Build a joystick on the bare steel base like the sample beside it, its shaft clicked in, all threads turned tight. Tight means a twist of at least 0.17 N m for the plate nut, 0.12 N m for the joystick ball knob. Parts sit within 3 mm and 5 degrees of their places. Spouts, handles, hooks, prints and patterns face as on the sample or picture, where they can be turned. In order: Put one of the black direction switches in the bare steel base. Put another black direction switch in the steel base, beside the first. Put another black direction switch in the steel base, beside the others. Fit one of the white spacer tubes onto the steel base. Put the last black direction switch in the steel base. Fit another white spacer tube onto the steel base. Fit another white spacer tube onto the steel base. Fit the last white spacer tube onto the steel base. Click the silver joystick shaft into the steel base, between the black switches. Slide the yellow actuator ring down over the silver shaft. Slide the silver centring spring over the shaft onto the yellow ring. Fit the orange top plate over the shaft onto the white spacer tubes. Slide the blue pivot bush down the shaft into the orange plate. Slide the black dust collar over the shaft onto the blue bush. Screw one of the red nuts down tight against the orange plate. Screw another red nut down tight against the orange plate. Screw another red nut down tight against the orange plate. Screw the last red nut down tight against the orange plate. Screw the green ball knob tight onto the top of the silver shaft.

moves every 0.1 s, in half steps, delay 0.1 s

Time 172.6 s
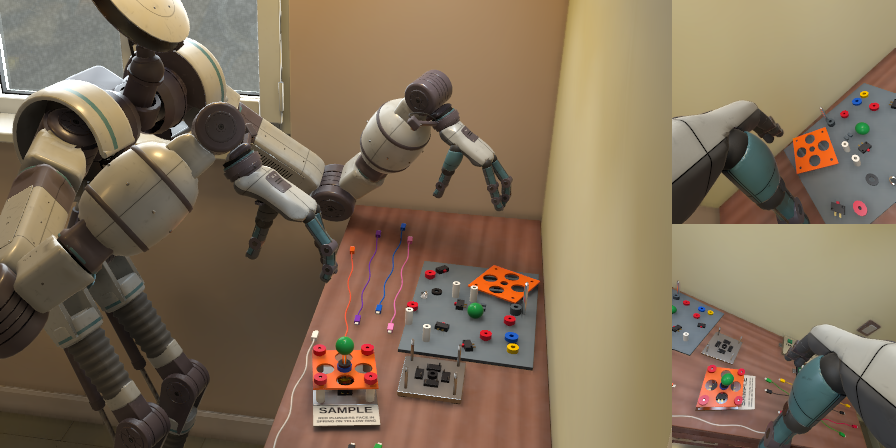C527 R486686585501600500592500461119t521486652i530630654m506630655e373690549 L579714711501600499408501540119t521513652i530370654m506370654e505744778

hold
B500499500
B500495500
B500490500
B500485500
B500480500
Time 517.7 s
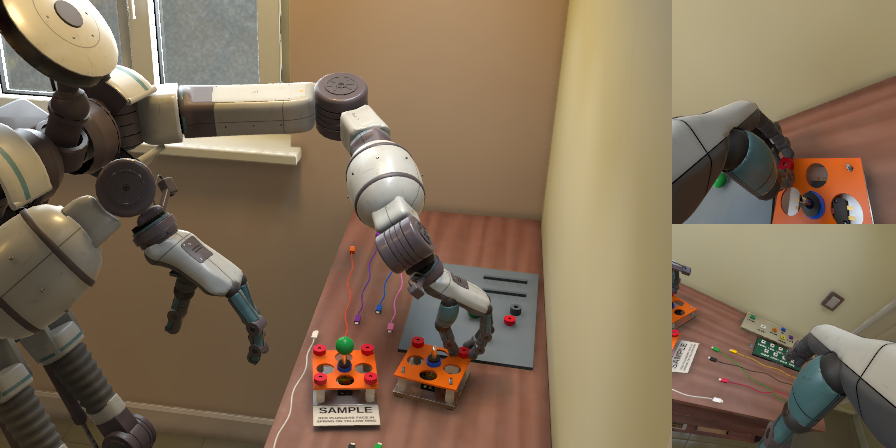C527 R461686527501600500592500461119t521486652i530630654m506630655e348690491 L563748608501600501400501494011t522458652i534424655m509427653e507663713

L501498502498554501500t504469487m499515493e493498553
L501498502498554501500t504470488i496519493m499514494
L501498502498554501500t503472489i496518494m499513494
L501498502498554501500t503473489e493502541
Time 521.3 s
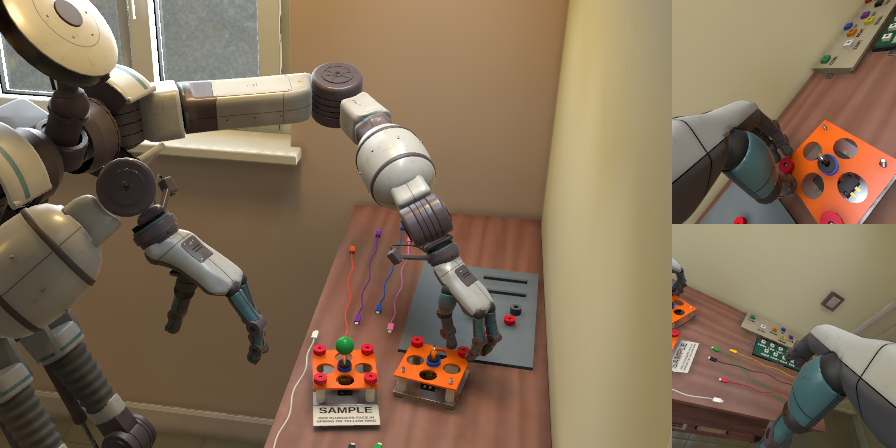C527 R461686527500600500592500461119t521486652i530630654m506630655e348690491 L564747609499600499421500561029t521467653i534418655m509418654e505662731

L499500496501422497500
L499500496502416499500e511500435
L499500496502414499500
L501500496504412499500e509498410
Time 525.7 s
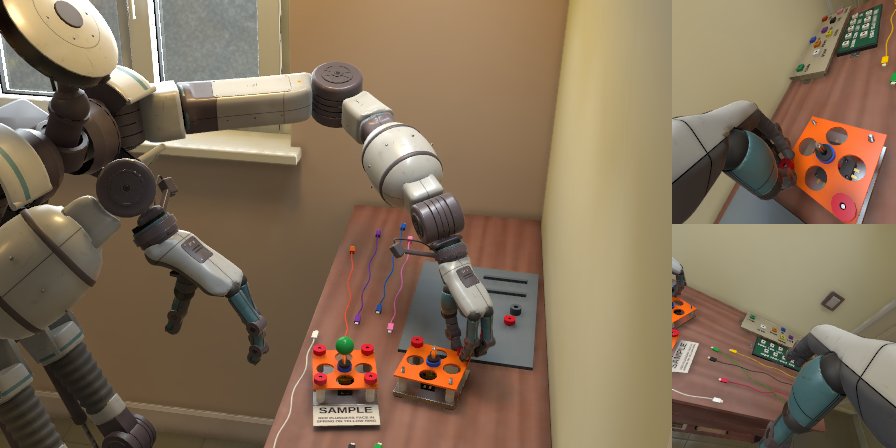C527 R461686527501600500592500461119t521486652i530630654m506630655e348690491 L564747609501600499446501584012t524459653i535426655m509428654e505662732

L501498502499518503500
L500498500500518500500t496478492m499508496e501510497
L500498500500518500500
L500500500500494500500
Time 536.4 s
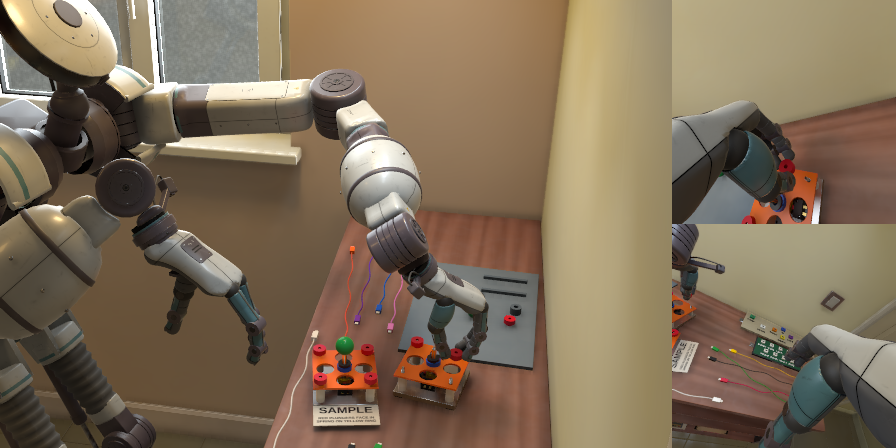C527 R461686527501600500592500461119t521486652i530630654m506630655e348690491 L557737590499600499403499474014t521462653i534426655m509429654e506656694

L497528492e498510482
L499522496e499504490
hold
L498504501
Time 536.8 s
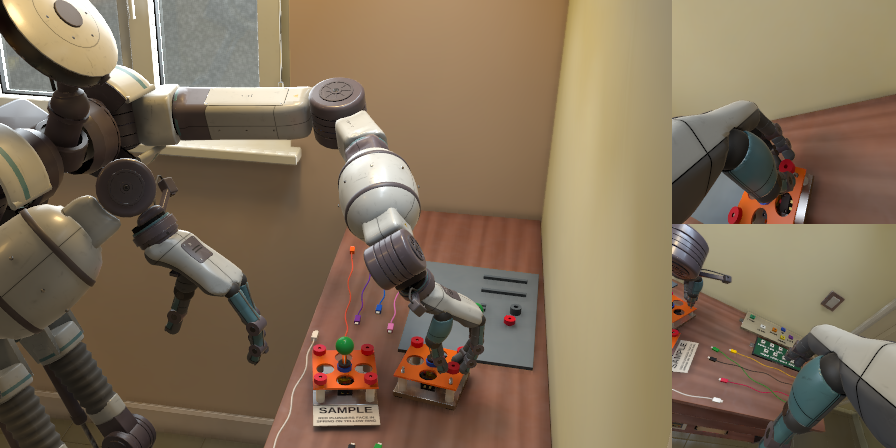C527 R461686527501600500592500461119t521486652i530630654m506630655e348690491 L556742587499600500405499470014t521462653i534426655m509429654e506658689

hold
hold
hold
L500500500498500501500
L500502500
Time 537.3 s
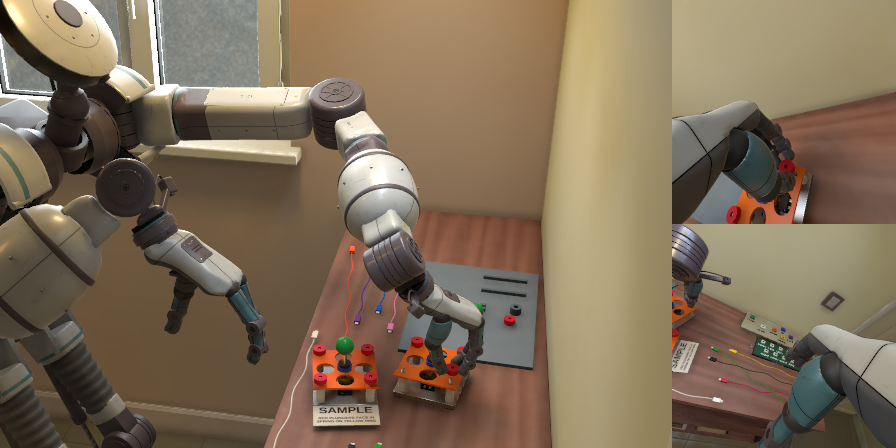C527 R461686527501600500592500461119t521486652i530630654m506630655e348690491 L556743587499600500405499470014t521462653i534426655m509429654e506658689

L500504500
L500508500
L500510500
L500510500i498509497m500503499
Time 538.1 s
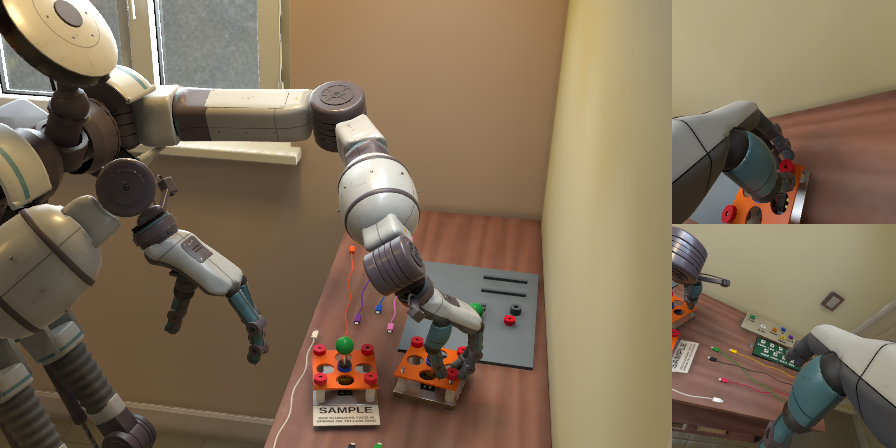C527 R461686527501600500592500461119t521486652i530630654m506630655e348690491 L556745587499600499405499470014t521463653i534426655m509429654e506660689

L500508500
L500506500
L500506500
L500506500
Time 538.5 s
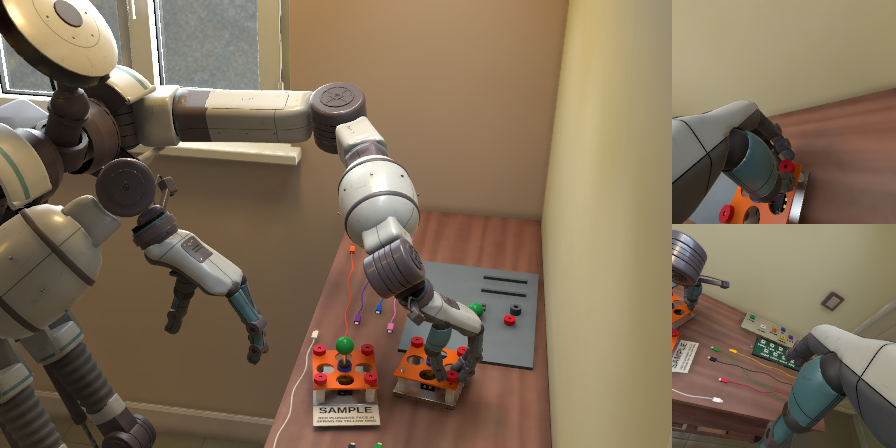C527 R461686527501600500592500461119t521486652i530630654m506630655e348690491 L556747587499600499405499470014t521463653i534427655m509429654e506661689

L500506500
L500506500
L500508500
L500508500500500500500
L502500499
hold
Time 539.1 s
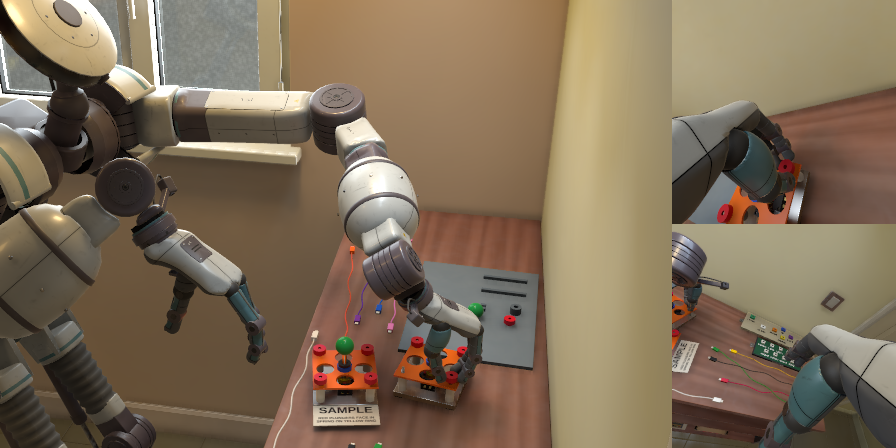C527 R461686527501600500592500461119t521486652i530630654m506630655e348690491 L556747587499600499405499470014t520463653i534427655m509430654e506661689

L500502500t503488497
hold
hold
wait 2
L499502498500510500500
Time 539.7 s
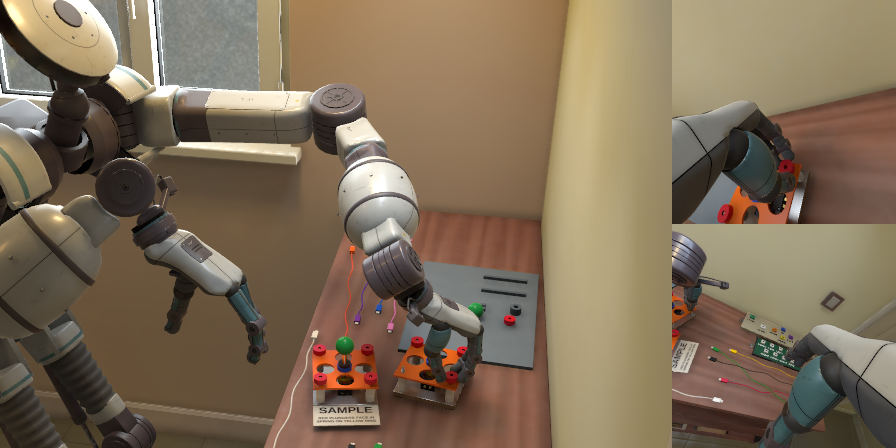C527 R461686527501600500592500461119t521486652i530630654m506630655e348690491 L556747587499600499405499470014t521463653i534427655m509430654e506661689

L501504497500522500500
L502504499500542500500
L502504499500562500500
L504502499500574500500
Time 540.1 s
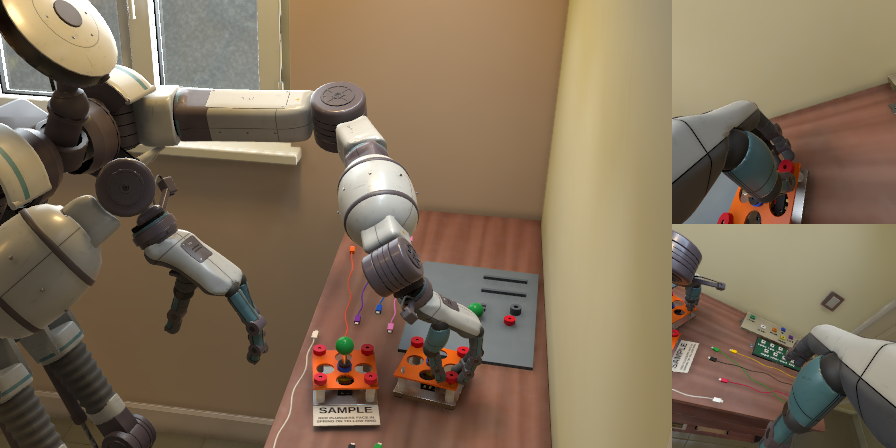C527 R461686527501600500592500461119t521486652i530630654m506630655e348690491 L556747587499600500401499484014t521463653i534427655m509430653e507661693

L503504497498580501500
L501504497498580501500
L501504497498578501500
L501504497498574501500
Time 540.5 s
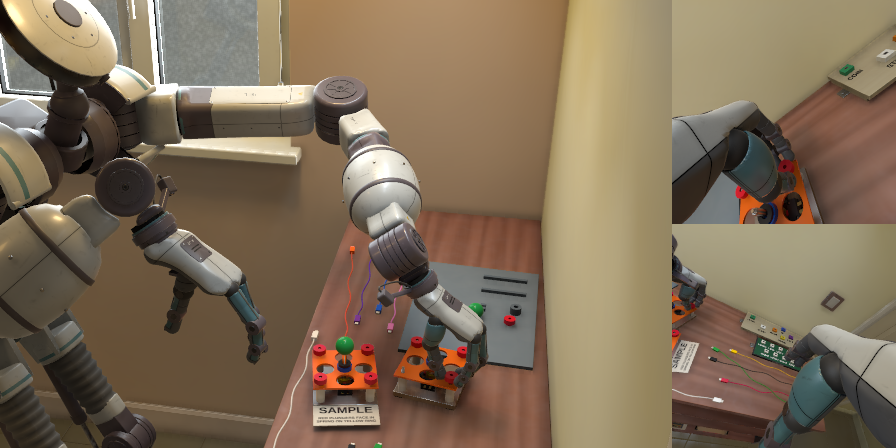C527 R461686527501600500592499461119t521486652i530630654m506630655e348690491 L556747587499600500407499536013t522463653i534428655m509430653e507662707

L501504497498570501500
L501504497498566501500
L501504497498564501500
L501504496499562503500
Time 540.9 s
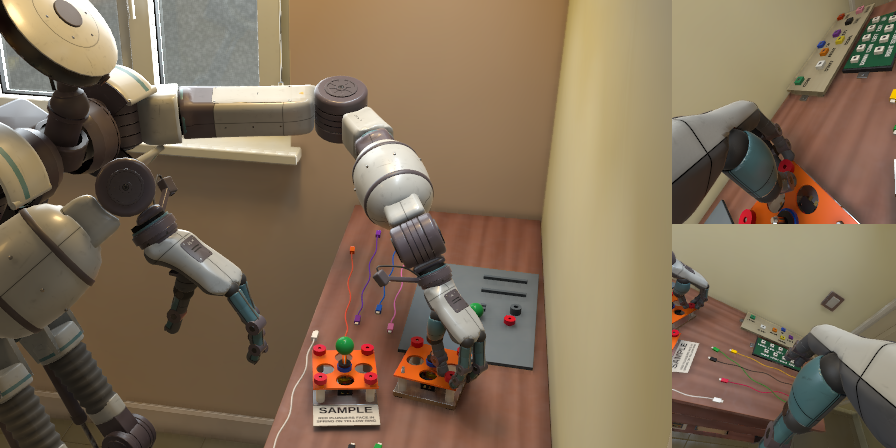C527 R461686527501600500592499461119t521486652i530630654m506630655e348690491 L556747587500600500435500576013t522463653i534428655m509430653e507665714

L499504496499562503500
L499504496498564501500
L499504496498564501500
L497504497500564500500t500489497
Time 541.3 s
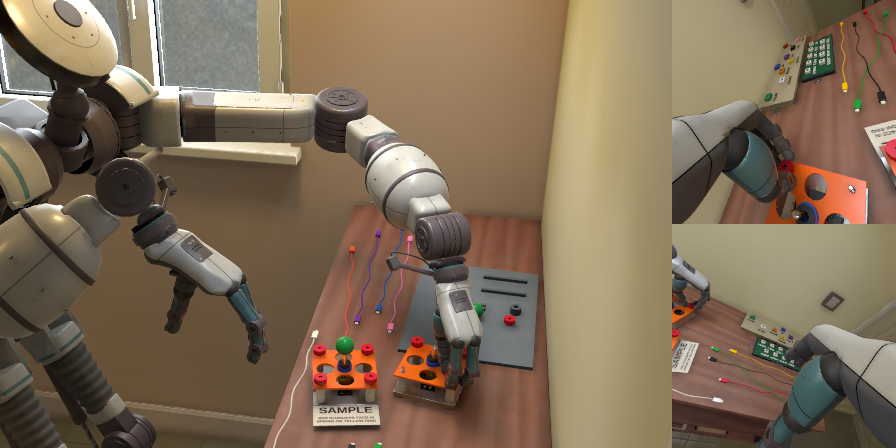C527 R461686527501600500592499461119t521486652i530630654m506630655e348690491 L556747586499600500472500596013t522463653i534428655m509430653e507672715

L496504495501564502500
L496504495501558502500
L496504495499548503500
Lt500493499i499504499m500501500
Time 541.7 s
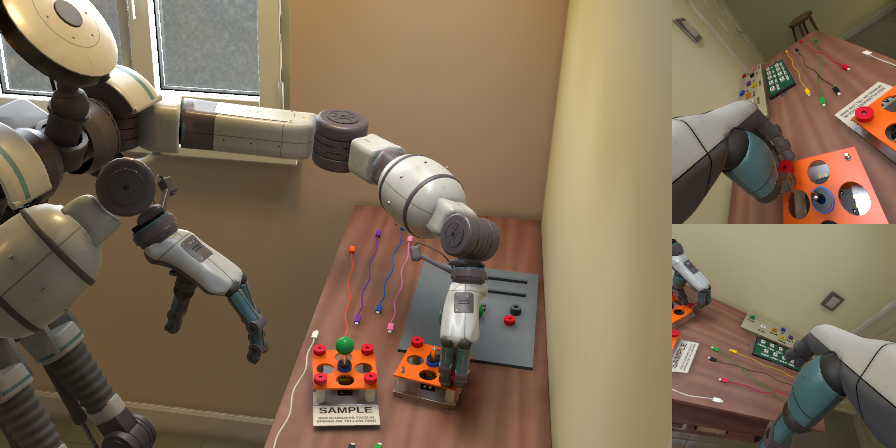C527 R461686527501600500592500461119t521486652i530630654m506630655e348690491 L556747586499600500514501599013t522463653i534428655m509430653e507681708

L497504497500498500500t500499500i500501500m500499500
L499504498502470499500t501500500i500499500
L500502500502450499500t501500500i500498500
L503502501500440500500i500498500m500499500
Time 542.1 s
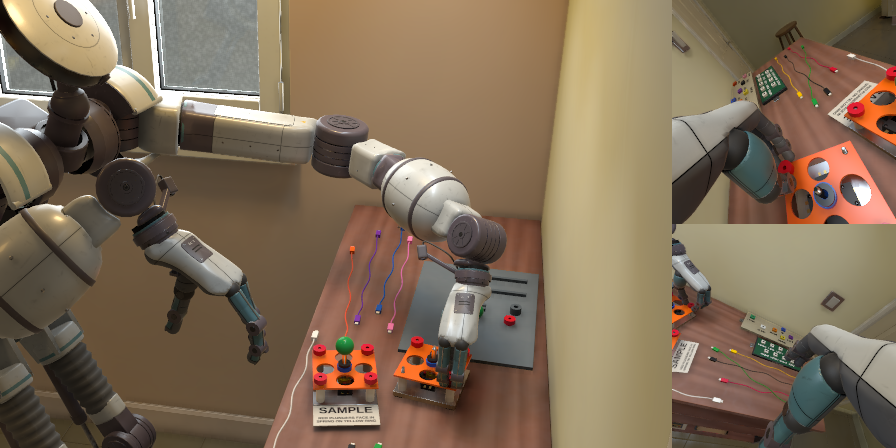C527 R461686527501600500592500461119t521486652i530630654m506630655e348690491 L556747586499600500517500599016t521466653i534428655m509430653e507682707

L503500501498436501500t501500500i500498500m500498500
L501500502498434501500t501503499i500496500m500495500
L500498500499434498500i500496500m500495500
L500498500499436498500t501503499
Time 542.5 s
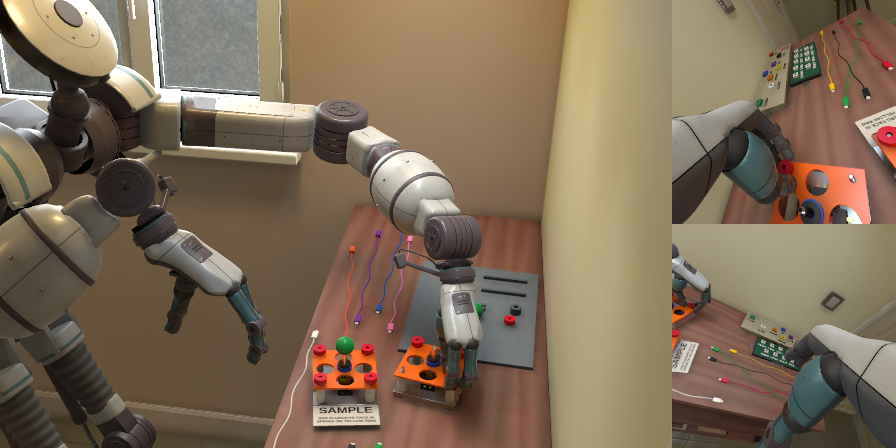C527 R461686527501600500592500461119t521486652i530630654m506630655e348690491 L556747586498600500474500597020t521467653i534426655m509427653e507676714

L500498500499436498500t500501500i500496500m500496500
L501500502499434498500t500499501i500496500m500496501
L503500501499432498500t499497501m500496501
L501500502502428499500t499496501
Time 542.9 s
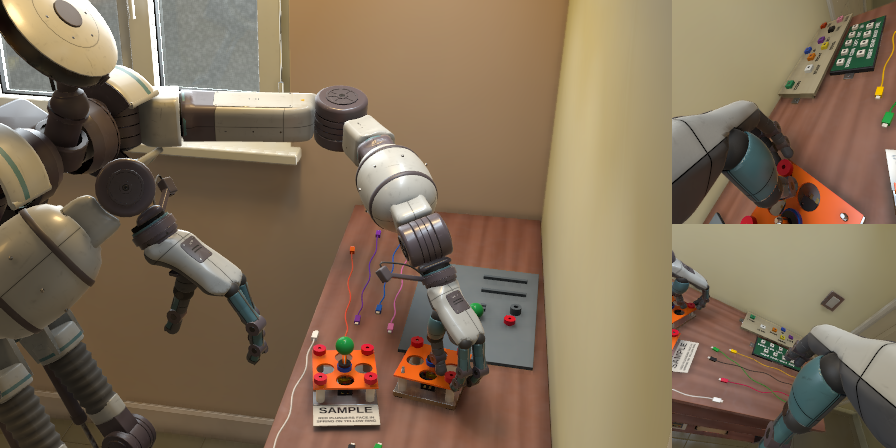C527 R461686527501600500592500461119t521486652i530630654m506630655e348690491 L556747586499600499435500576028t522469653i534421655m509422654e507670715

L501500502502424499500
L500498500502420499500
L498500501502418499500
L498498501504418499500
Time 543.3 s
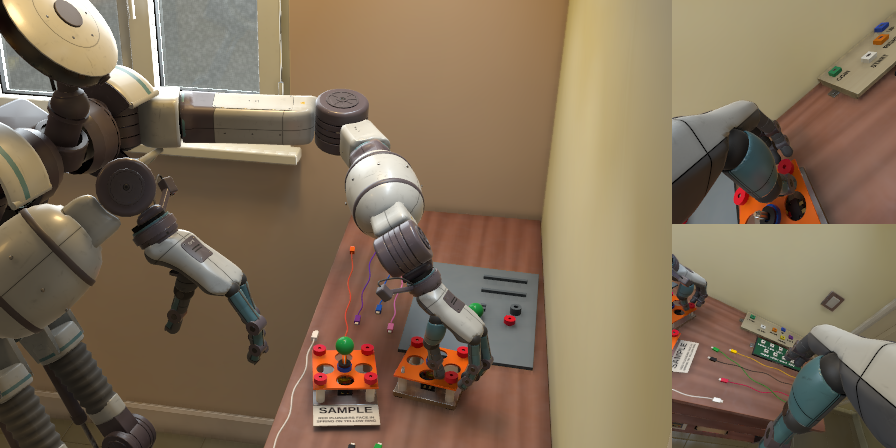C527 R461686527501600500592500461119t521486652i530630654m506630655e348690491 L556747587498600498406499533026t521466654i534419655m509419654e507671709

L498500501504418499500
L498500501504418499500
L496500501504418499500
L496498501504416499500t501500499
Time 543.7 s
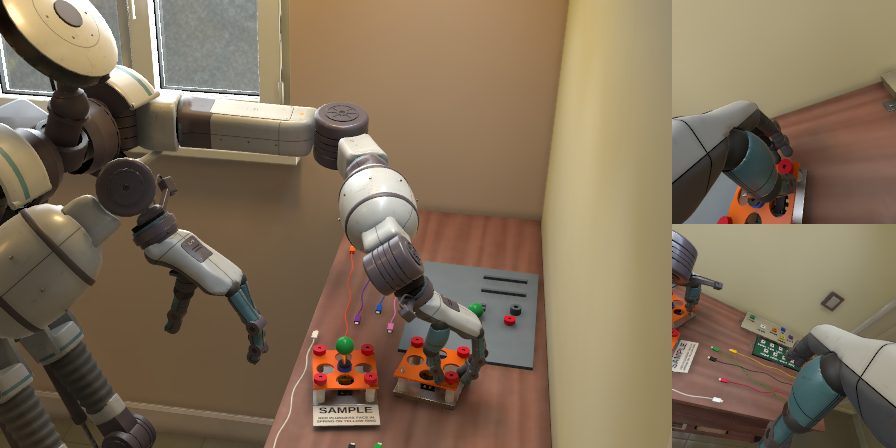C527 R461686527501600500592500461119t521486652i530630654m506630655e348690491 L556747587499600498403498477026t521466654i534419655m509419654e507674694

L496500499503418501500
L496500499503418501500
L496500499503428501500t500498500i500501500m500501500
L496500499504444501500t500494499i499503499m500502499
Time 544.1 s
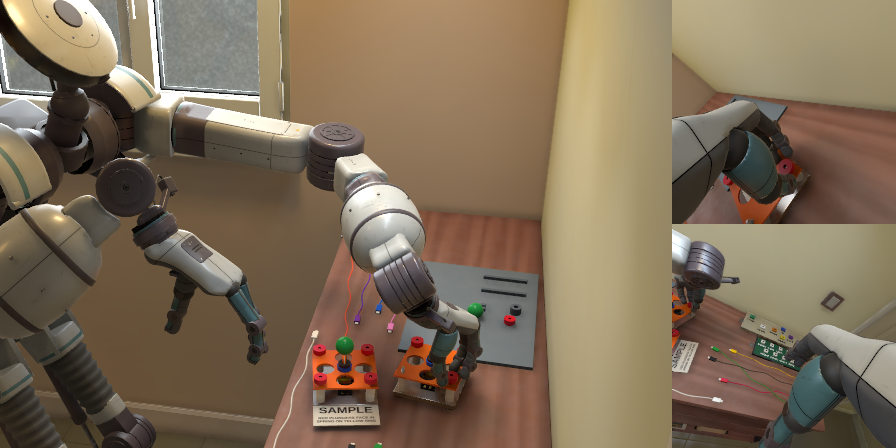C527 R461686527500600500592500461119t521486652i530630654m506630655e348690491 L556747587499600498431498428026t522466653i534419655m509419654e504679678

L496500501503464501500t500499500i500501500m500501500
Lt500498500i500502500m500501500
L501500502502496499500t501495499i500503500m500503500
Lt500501500i500499500m500499500
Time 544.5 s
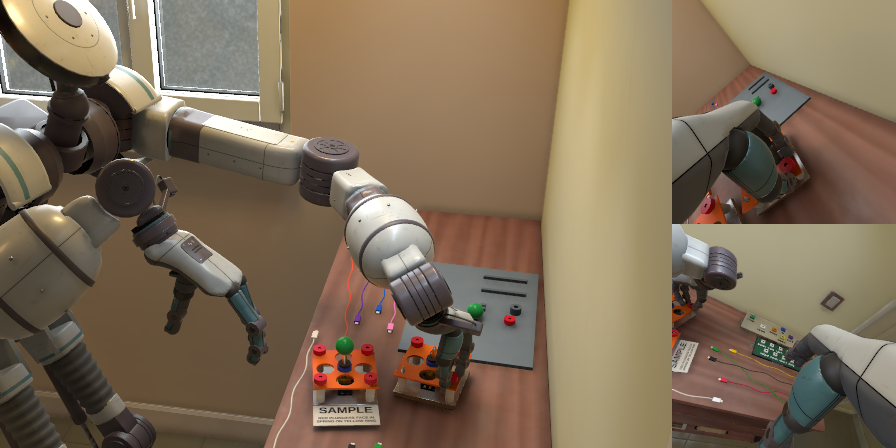C527 R461686527501600500592500461119t521486652i530630654m506630655e348690491 L555747587499600499454498411023t521464653i534420654m509420654e501682669

L500500500
Li500501500m501500500
L501498496500512500500t500501500i500504500m500504500e504478505
L500498494502528499500m500504500e509462514
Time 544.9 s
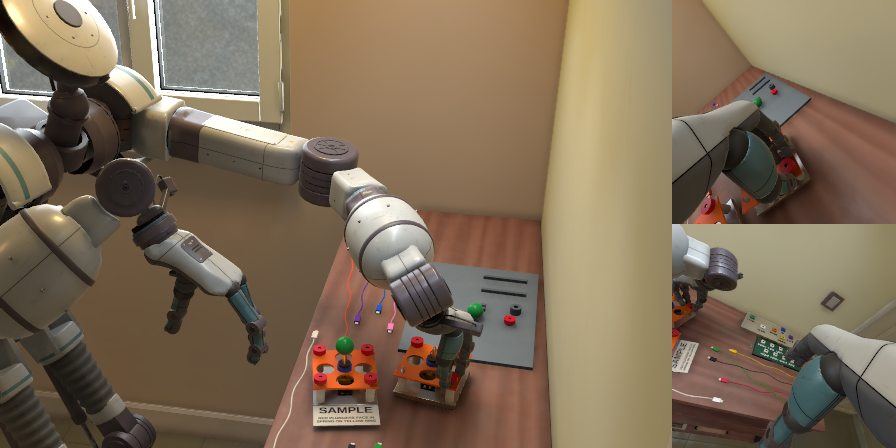C527 R461686527501600500592500461119t521486652i530630654m506630655e348690491 L555747587499600499454499411024t521465653i534420654m509420654e501682669

L500496494502550499500i500504500m500504500
L497500499500568500500t501488497i499505498m500503498e522470569
L498498501498582501500t503474492i498512495m499510495
L496498501498590501500t504464486i497518493m499515492
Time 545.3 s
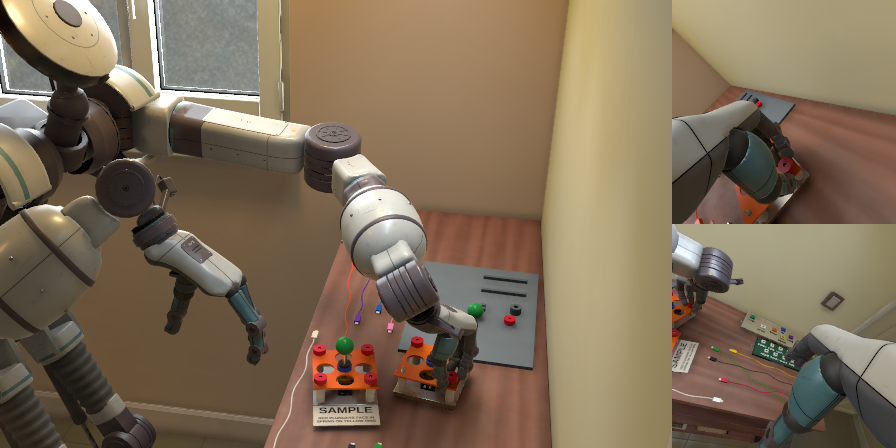C527 R461686527501600500592500461119t521486652i530630654m506630655e348690491 L555747587500600501429501430020t521464652i534423655m509424654e503675676

L497498503498594501500t503469488
L499498503498594501500i497519494m500514494
L501498504498594501500
L501498504498594501500t501474490i497518494m499513495e503496599
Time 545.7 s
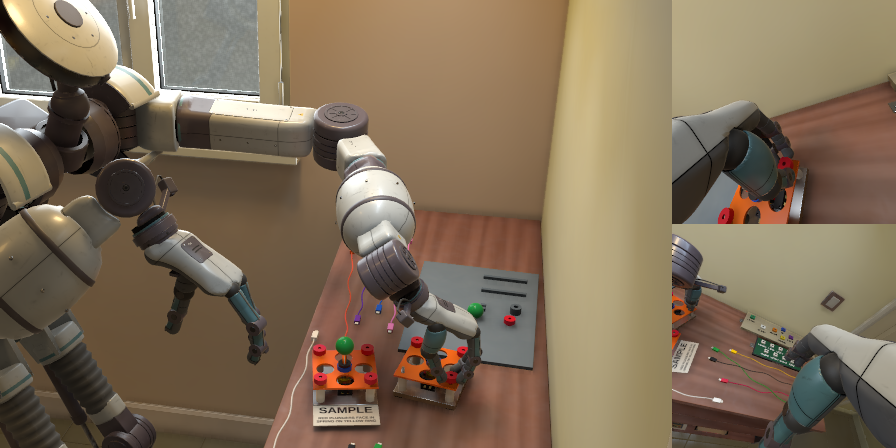C527 R461686527501600500592500461119t521486652i530630654m506630655e348690491 L555747587501600501401501486011t523457651i534424654m509426653e507672696

L501498502496592501500t501476491i497515494m499511495
L503498501496588501500t500480493i497513496m499510496e498496573
L503500501496580501500t500483494i497512496m500508496
L502498499498572501500t499485495i497510497m500507497
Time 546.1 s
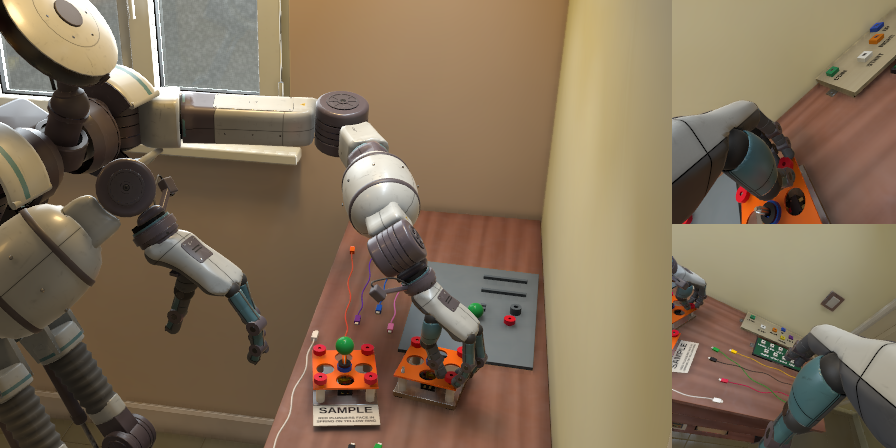C527 R461686527501600500592500461119t521486652i530630654m506630655e348690491 L555747587501600500412501548011t523457652i535425654m508426653e507672713

L502500499499568503500t499487495
L502500499499566503500t499487496m500506498e498506513
L502498499499564503500t499487496i498510497
L502498499498562501500t500484495i498511496m500507497
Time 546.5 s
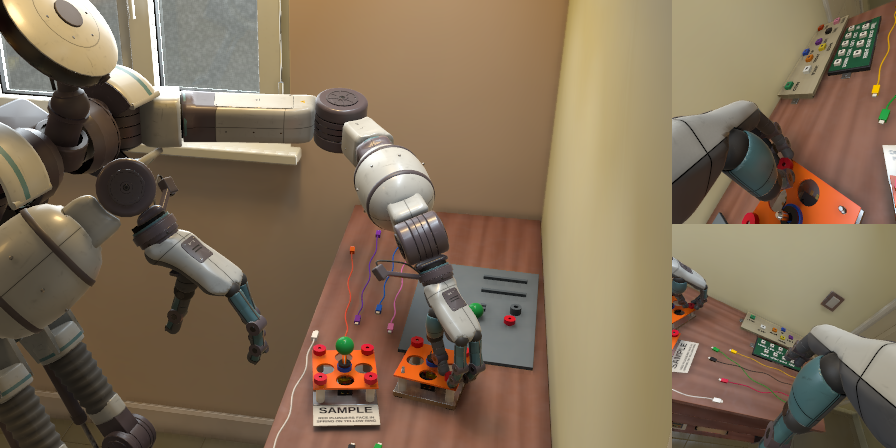C527 R461686527501600500592500461119t521486652i530630654m506630655e348690491 L555747587501600499445501584012t522458652i534424655m508426653e507672718

L502500499498562501500
L502500499500564500500i498510497
L500500500501566502500
L499500498501566502500e499532449
